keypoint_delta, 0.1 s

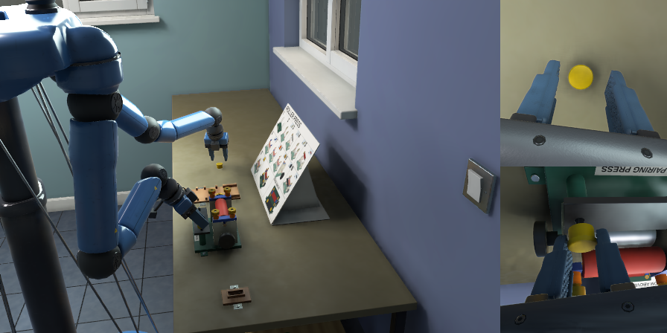R -177 772 1282, 53 82 23, -40 0 92, 27. L -160 817 1884, 4 94 34, 99 0 -12, 48. Base. Camera 868, -1 42 91, 100 3 0

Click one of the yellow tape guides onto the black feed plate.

R500503500496501509504500491 L500500500 B500500500
